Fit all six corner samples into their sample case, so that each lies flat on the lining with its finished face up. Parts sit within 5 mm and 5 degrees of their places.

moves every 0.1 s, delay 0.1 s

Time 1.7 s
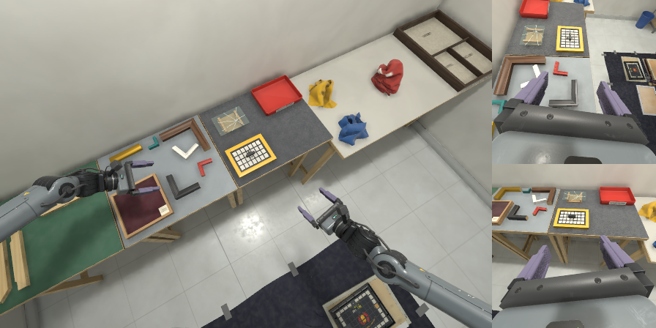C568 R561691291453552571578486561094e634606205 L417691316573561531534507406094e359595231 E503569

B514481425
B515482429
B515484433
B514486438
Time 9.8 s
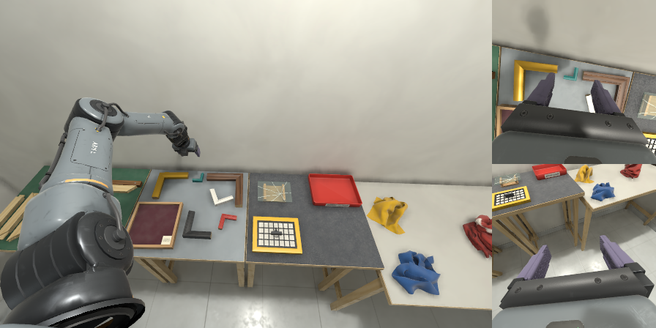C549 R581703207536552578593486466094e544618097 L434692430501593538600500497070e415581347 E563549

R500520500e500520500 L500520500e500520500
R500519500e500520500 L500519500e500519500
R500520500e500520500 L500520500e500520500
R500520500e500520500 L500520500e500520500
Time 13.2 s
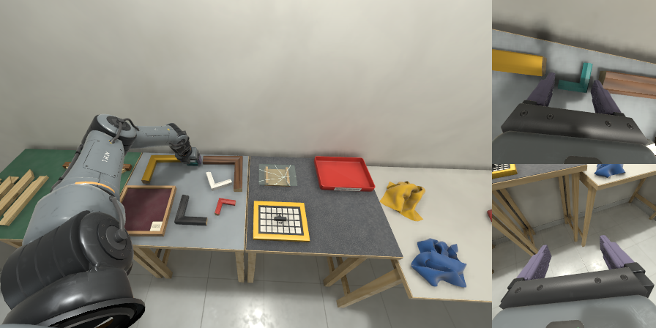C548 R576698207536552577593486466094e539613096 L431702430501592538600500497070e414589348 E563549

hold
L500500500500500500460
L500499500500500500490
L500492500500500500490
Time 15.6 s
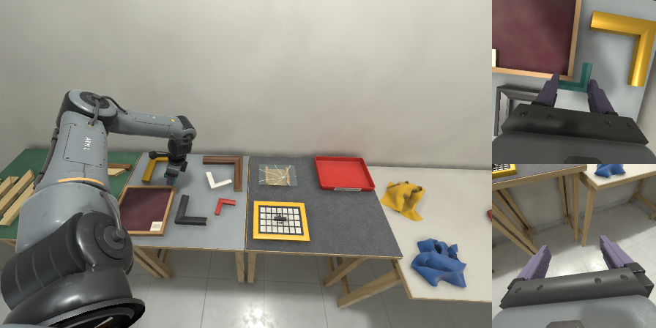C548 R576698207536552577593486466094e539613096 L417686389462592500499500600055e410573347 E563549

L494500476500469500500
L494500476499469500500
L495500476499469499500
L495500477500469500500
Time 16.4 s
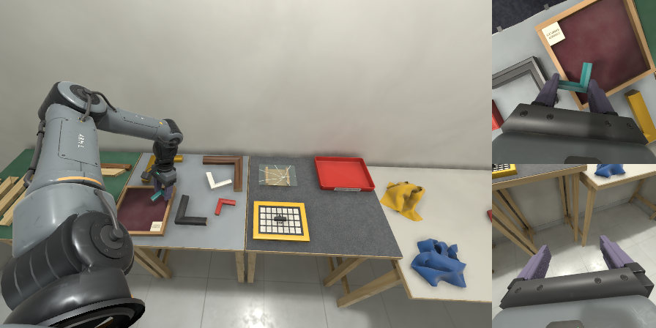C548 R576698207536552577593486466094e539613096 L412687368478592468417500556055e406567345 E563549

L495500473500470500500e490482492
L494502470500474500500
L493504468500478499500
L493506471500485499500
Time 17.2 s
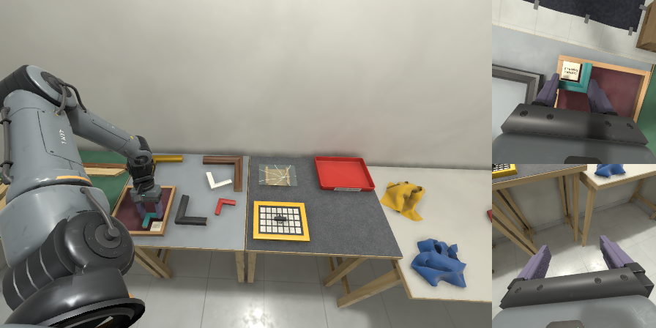C548 R576698207536552577593486466094e539613096 L408690346500592462400500500055e398556339 E563549

hold
L500500500
L499502500
L499508501500501501500
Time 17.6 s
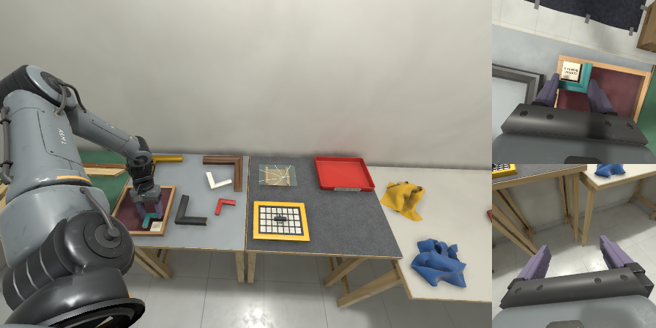C548 R576698207536552577593486466094e539613096 L408690346501592462400500500055e398556339 E563549

L499514501
L499517501
L499516500501500500500
L500511500
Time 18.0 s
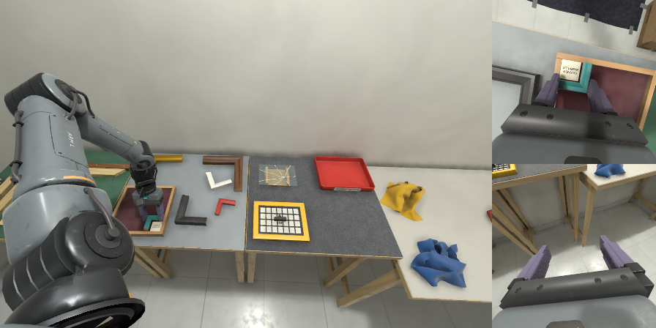C548 R576698207536552577593486466094e539613096 L407696346500592462400500500055e400561341 E563549

L500506500
hold
L500501500
L500501500
hold
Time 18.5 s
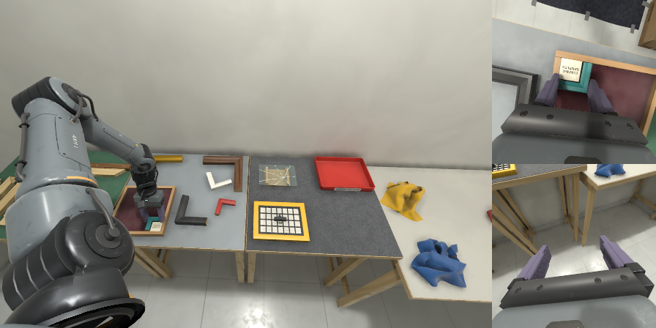C548 R576698207536552577593486466094e539613096 L407698346500593462400500500055e401563342 E563549

L500501500500500500536
hold
hold
hold
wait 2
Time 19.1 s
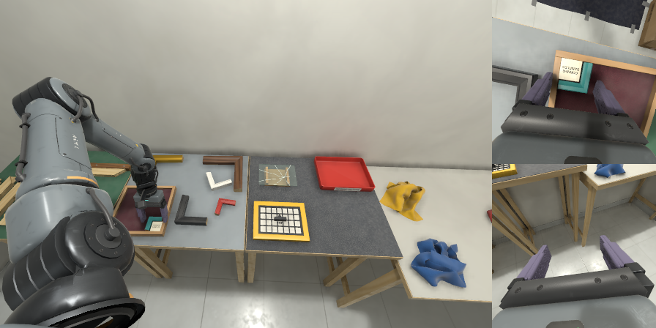C548 R576698207536552577593486466094e539613096 L407698346500593462400500500086e401563342 E563549

L500496500
L500488500
L504481502500501500500
L513479504501503499500
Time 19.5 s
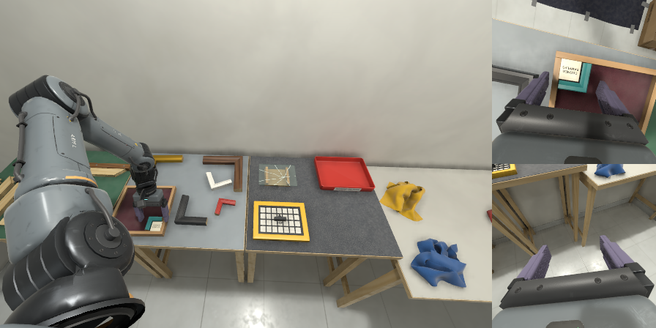C548 R576698207536552577593486466094e539613096 L407696346500593462400500500091e400561341 E563549

L521483506502507497500
L526491508503514494500
L527497509504521492500
L525500509505526491500
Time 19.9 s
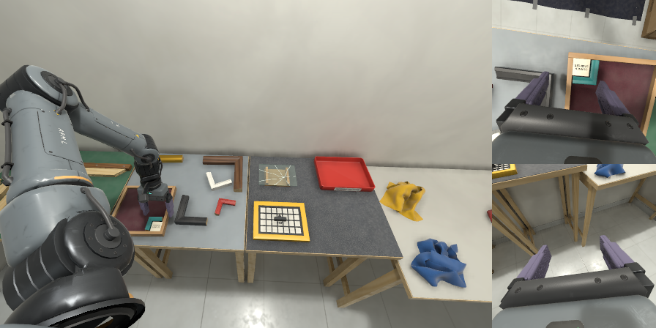C548 R576698207536552577593486466094e539613096 L415689349500594465401505513091e399556340 E563549

L522500508506528491500
L520500507506529491500
L518500507506529492500
L518500507507530492500
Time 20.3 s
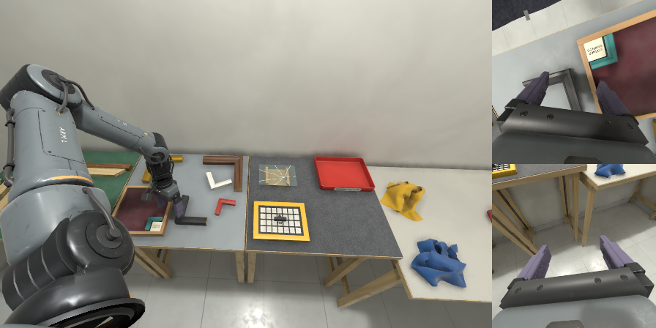C548 R576698207536552577593486466094e539613096 L426689353500596474417515553091e401556341 E563549

L518500507507530493500
L517500507507530494500
L518500507507530494500
L518500507507531495500
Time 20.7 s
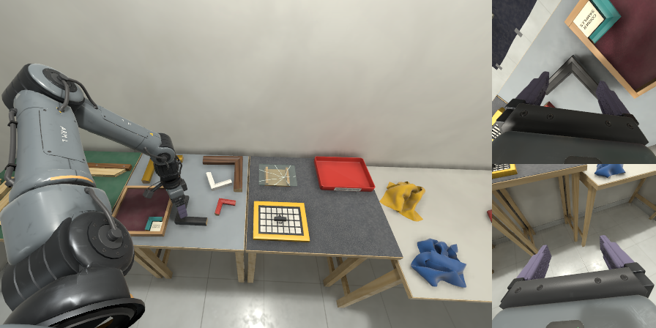C548 R576698207536552577593486466094e539613096 L433689356501599484451514586091e402556341 E563549

L517500506506531496500
L517499506507530497500
L517499507507530498500
L517500507507531499500
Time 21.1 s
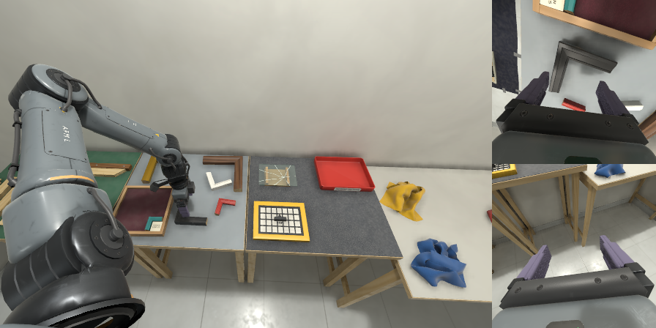C548 R576698207536552577593486466094e539613096 L441689359502600494497506600091e403557342 E563549

L518500507507531499500
L518499507507531500500
L518499506508531501500
L518499506508530501500
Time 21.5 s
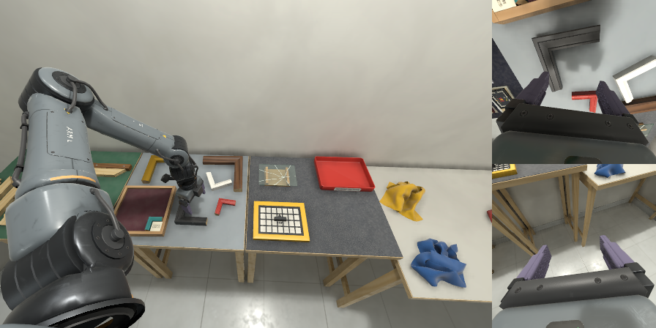C548 R576698207536552577593486466094e539613096 L449688362502600504544496590091e405559344 E563549

L517500507507530502500
L517500507507531503500
L518499507508531504500
L518499507508530505500
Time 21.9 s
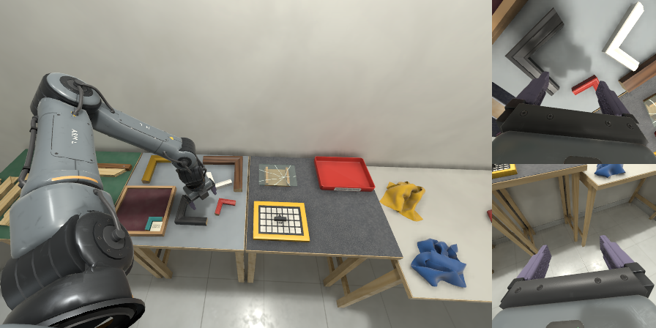C548 R576698207536552577593486466094e539613096 L457688365503599514580489558091e406563345 E563549

L518499507508530505500
L521499508508530506500
L524499508507528507500
L528499509507524506500
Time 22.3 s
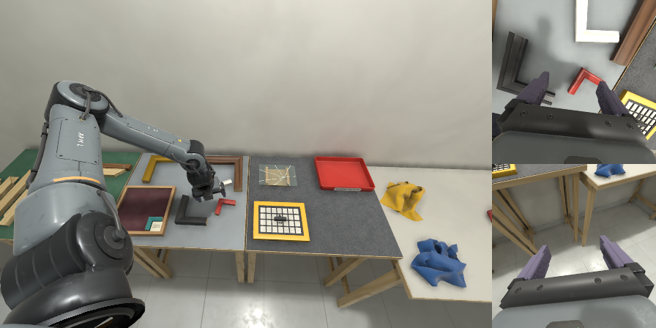C548 R576698207536552577593486466094e539613096 L465688368504597524599492514091e409568347 E563549

L527498510506519505500
L523499508503511503500
L517499505501505501500
hold
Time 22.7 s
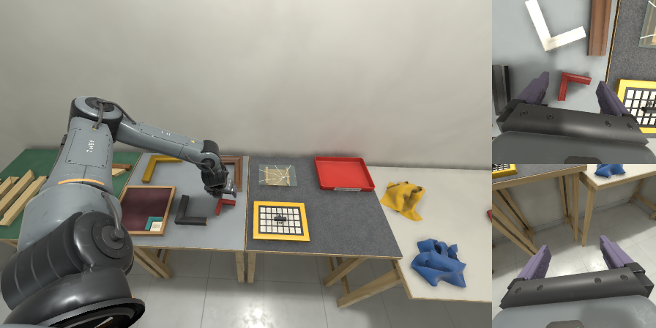C548 R576698207536552577593486466094e539613096 L477687372505595531599500485091e412578348 E563549

hold
L499501500
hold
L500504500
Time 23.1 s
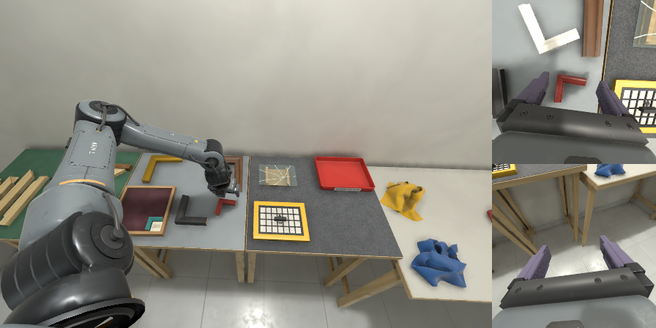C548 R576698207536552577593486466094e539613096 L479687373505595531599500484091e413579349 E563549

L499513500
L499523499
L500529499
L501528500
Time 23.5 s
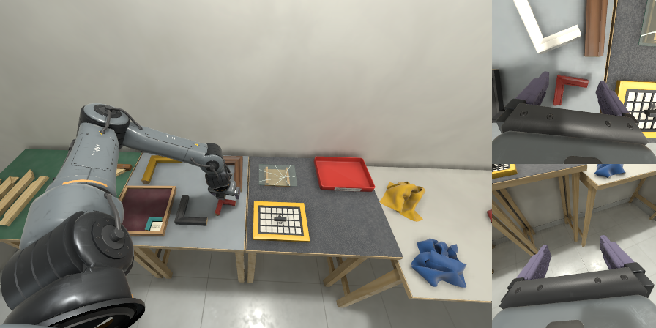C548 R576698207536552577593486466094e539613096 L479693373505595531599500484091e414582349 E563549

L500521500
L500512500
L500505500
hold
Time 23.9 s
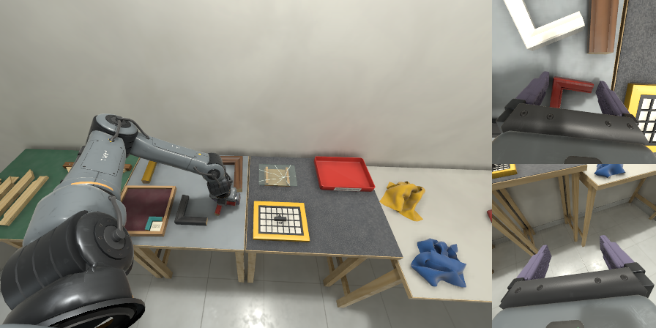C548 R576698207536552577593486466094e539613096 L479702373505595531599500484091e416589348 E563549

hold
L500500500500500500460
L500500500500500500460
L500500500500500500460
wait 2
L500500500500500500460
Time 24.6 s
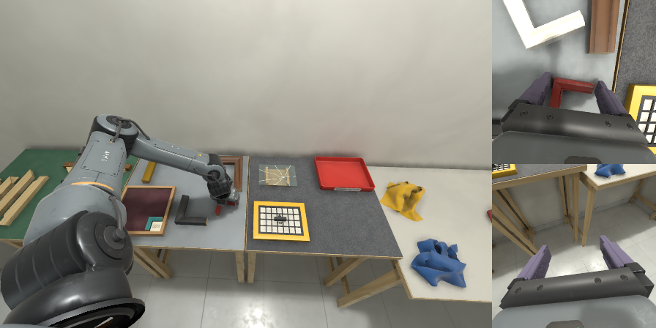C548 R576698207536552577593486466094e539613096 L479703373505595531599500484078e416589348 E563549

L500500500500500500490
L500500500500500500490
L500496500500500500490
L500487500
L499478500
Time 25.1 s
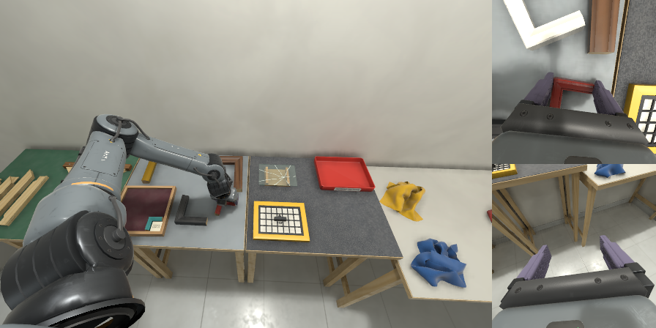C548 R576698207536552577593486466094e539613096 L479702373505595531599500484075e416589348 E563549

L496470500
L490469498500499500500
L478478495
L465489492500498500500
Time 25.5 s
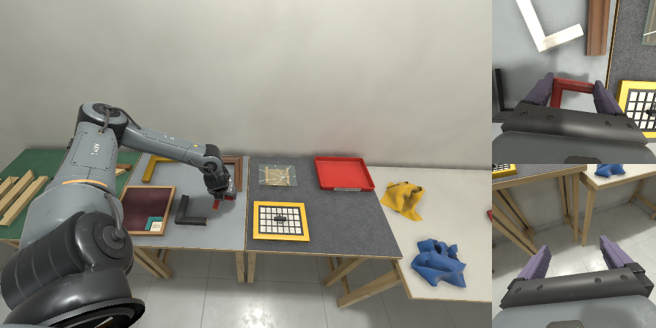C548 R576698207536552577593486466094e539613096 L477690372505595531599500484075e413579348 E563549

L453496489500497500500e483462491
L447499487500497500500e484463489
L444500487499496500500e489462489
L443500487499496500500
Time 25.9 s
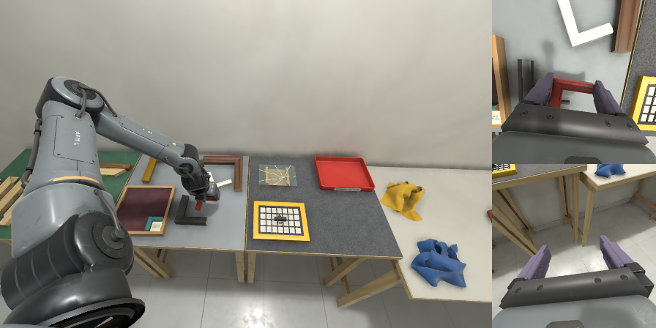C548 R576698207536552577593486466094e539613096 L457687368504595532599500488075e406562345 E563549

L443500487500496500500
L443500486500495500500
L443500486500495500500
L445501487500496500500
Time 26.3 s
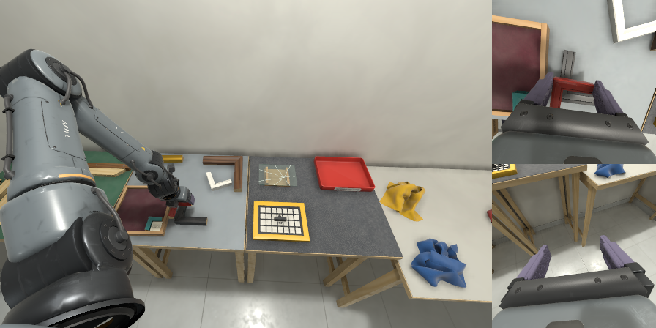C548 R576698207536552577593486466094e539613096 L432687361501595531600500495075e404549340 E563549

L449503488
L456506490500499500500
L469507493500499500500
L482506496
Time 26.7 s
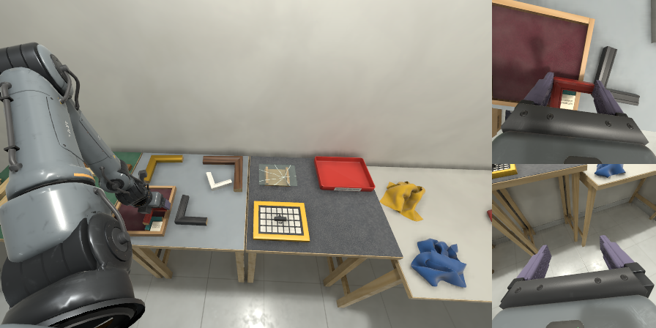C548 R576698207536552577593486466094e539613096 L409688356500595531600500499075e404546339 E563549

L492503498
hold
hold
hold
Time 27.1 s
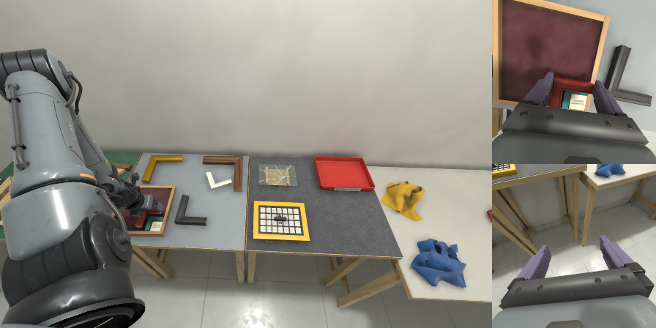C548 R576698207536552577593486466094e539613096 L404690355500595531600500500075e404547340 E563549

L501506500
L501513500
L501517499500499500500
L501517499
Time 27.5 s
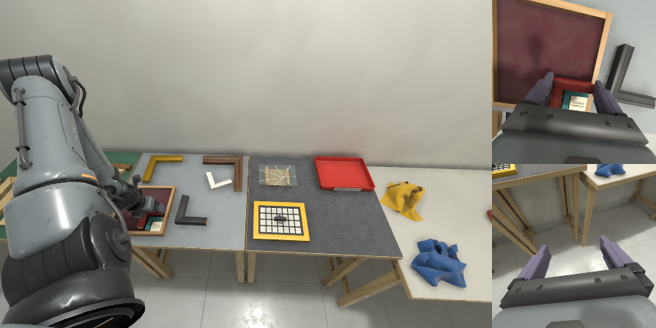C548 R576698207536552577593486466094e539613096 L404694355500595531600500500075e404550341 E563549

L500513500
L500507500
L499503501
hold
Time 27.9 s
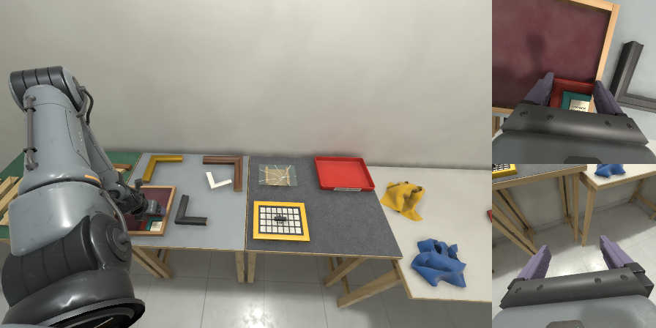C548 R576698207536552577593486466094e539613096 L405698355500595531600500501075e404556342 E563549

hold
L500501500500500500510
L500501500500500500506
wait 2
L501499500
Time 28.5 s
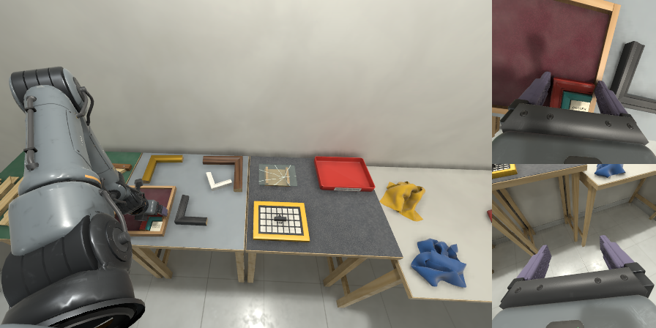C548 R576698207536552577593486466094e539613096 L404699355500595531600500501083e404556342 E563549

L501491500
L502482501
L508479507e497478492
L517480514500499500500
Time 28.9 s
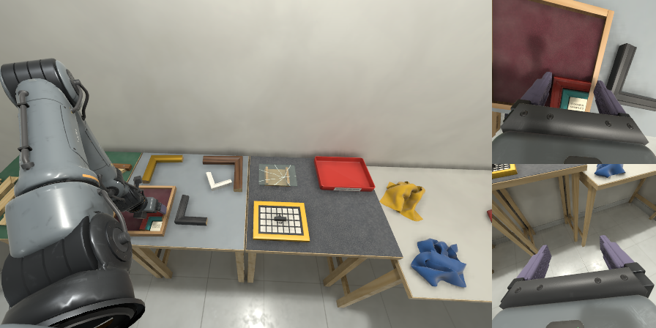C548 R576698207536552577593486466094e539613096 L405693355500595531600500501081e404552342 E563549

L528487523500496500500
L536495530500494500500
L541498534501492500500
L541498534501489501500
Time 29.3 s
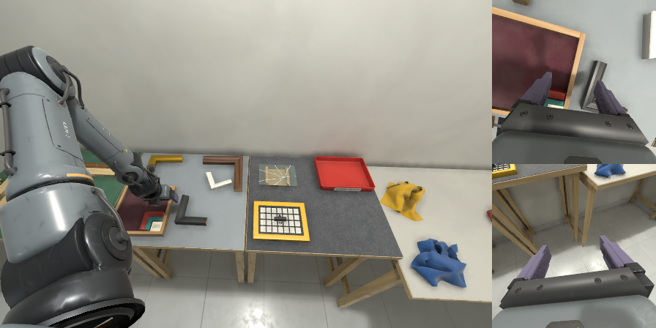C548 R576698207536552577593486466094e539613096 L419689366498595531600500507081e403547340 E563549

L541498535501488501500
L542498535501489500500
L542498534501489500500
L541499534501489501500
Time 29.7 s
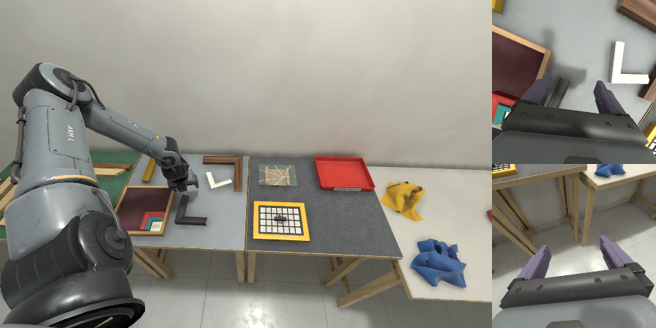C548 R576698207536552577593486466094e539613096 L437688382492594532597500525081e405557343 E563549

L540499533501491501500
L537499530501494500500
L528499522500496500500
L518499514
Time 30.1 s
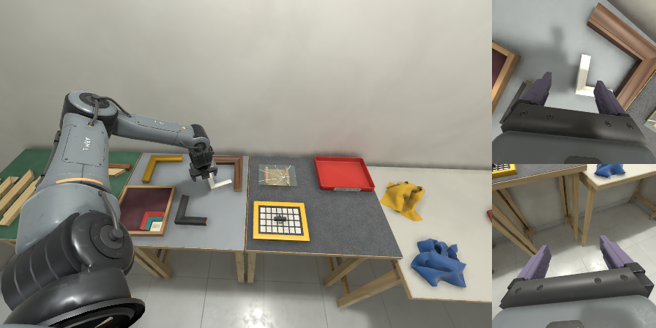C548 R576698207536552577593486466094e539613096 L454687396488594531593500536081e410573348 E563549

L509499508
L502500503
hold
hold
L500510500501500500461
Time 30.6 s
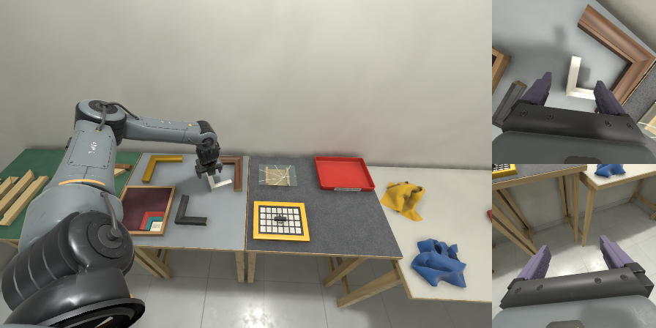C548 R576698207536552577593486466094e539613096 L458687399487594531593500537081e413579349 E563549

L500521500
L500528499
L500530499500501500500
L499524500
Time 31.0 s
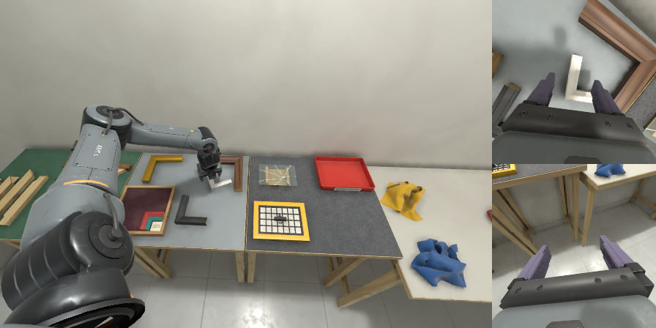C548 R576698207536552577593486466094e539613096 L458695399487594532593500537063e415584349 E563549

L500515500
L500506500
L500501500
hold
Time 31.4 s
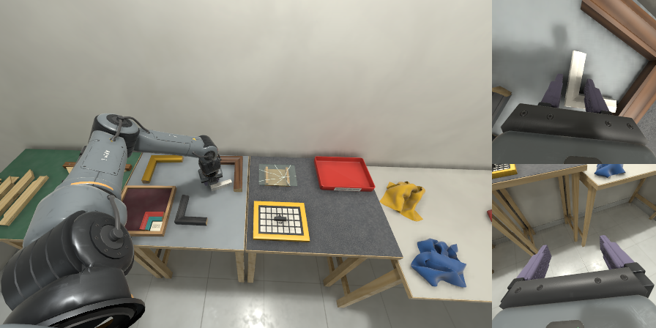C548 R576698207536552577593486466094e539613096 L458702399487594532593500536042e417588349 E563549

L500500500
L500500500500500500460
L500500500500500500460
L500500500500500500460
hold
L500500500500500500467
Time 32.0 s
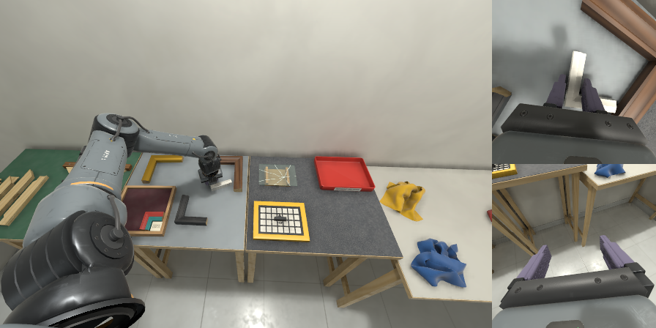C548 R576698207536552577593486466094e539613096 L458702399488594532593500536025e417588349 E563549

hold
L500498500
L500490500
L500479500
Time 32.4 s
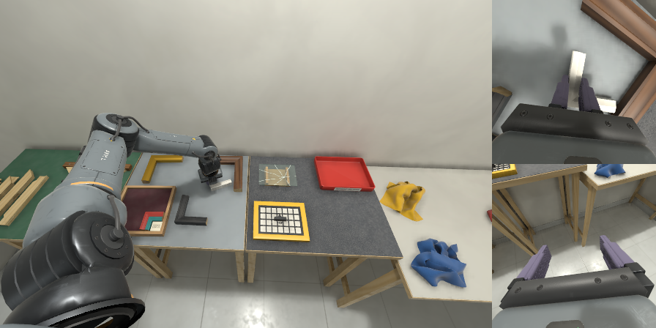C548 R576698207536552577593486466094e539613096 L458702399487594532593500536023e417588349 E563549

L497470499500502500500
L493467496500504500500
L485475492500509500500
L479488488500514500500
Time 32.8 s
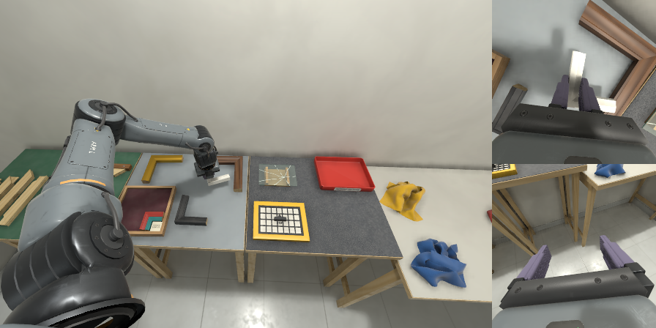C548 R576698207536552577593486466094e539613096 L456689398489594533595500532023e413578348 E563549

L475496485500520500500
L474499484499526500500e486465490
L475500485499529500500
L476500485500530499500
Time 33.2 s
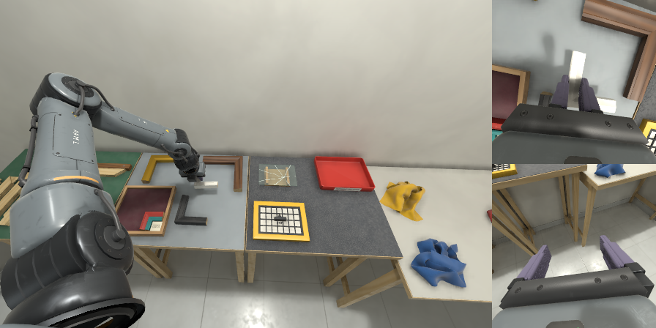C548 R576698207536552577593486466094e539613096 L445687391500594534600500498023e406562345 E563549

L476500485500530499500
L476499485500530500500
L476500485500530500500
L476500484500530500500
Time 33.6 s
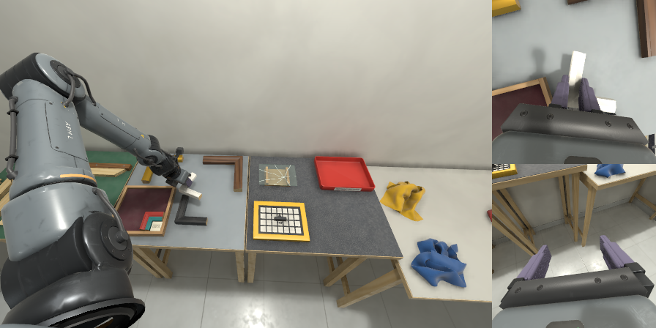C548 R576698207536552577593486466094e539613096 L434687384516594530589500454023e404552342 E563549

L476500484500531500500
L476500484500531499500
L476500484500530499500
L475500483500530500500
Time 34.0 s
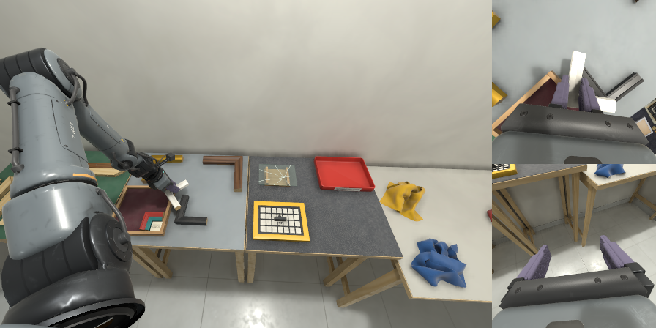C548 R576698207536552577593486466094e539613096 L423687377528594520558500418023e405548341 E563549

L474500482500530500500
L473501482500529500500
L470503481500525500500
L468505480500520500500
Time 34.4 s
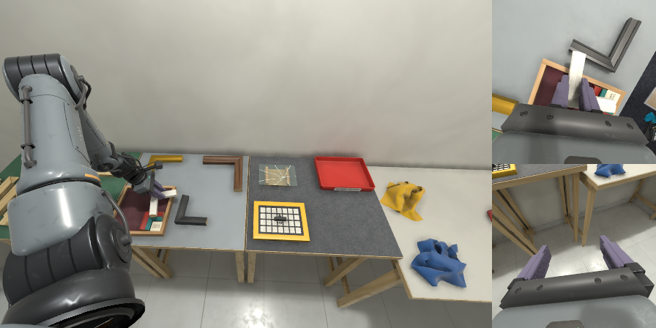C548 R576698207536552577593486466094e539613096 L411687369534594506516500401023e406550342 E563549

L473507483500512500500
L480507489500505500500
L490504495500502500500
hold
